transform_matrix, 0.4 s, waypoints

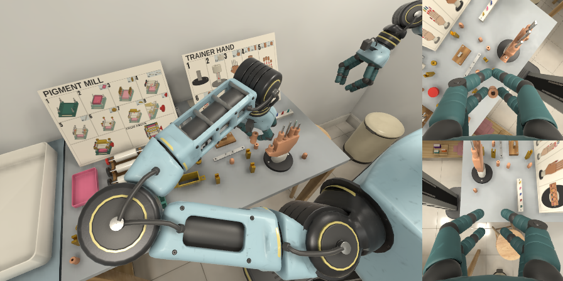R 404 -242 237, 1 50 -87, 100 -2 0, 26, tips 18 -21 131, 19 21 131, -19 21 131, -19 -21 131. L 357 139 241, 19 -29 -94, -82 -57 0, 0, tips 19 5 130, 19 -8 130, -19 -14 131, -19 16 131. Base. Camera 60 401 676, 57 -23 -79, -41 -91 -3
right matrix: 0.018 1.000 0.009 0.404 0.867 -0.020 0.498 -0.242 0.498 -0.001 -0.867 0.237; gripper: 0.026; thumb: 0.018 -0.021 0.131; index: 0.019 0.021 0.131; middle: -0.019 0.021 0.131; ring: -0.019 -0.021 0.131
left matrix: 0.532 -0.824 0.195 0.357 -0.772 -0.567 -0.288 0.139 0.347 0.003 -0.938 0.241; gripper: 0.000; thumb: 0.019 0.005 0.130; index: 0.019 -0.008 0.130; middle: -0.019 -0.014 0.131; ring: -0.019 0.016 0.131
base: 0.000 0.000 0.000

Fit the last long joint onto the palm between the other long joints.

right matrix: 0.017 1.000 0.010 0.404 0.867 -0.020 0.499 -0.242 0.499 0.000 -0.867 0.237
left matrix: 0.055 -0.998 0.014 0.355 -0.873 -0.055 -0.484 0.020 0.484 0.014 -0.875 0.270; thumb: 0.019 0.003 0.130; index: 0.019 -0.004 0.129; middle: -0.019 -0.010 0.129; ring: -0.019 0.012 0.130
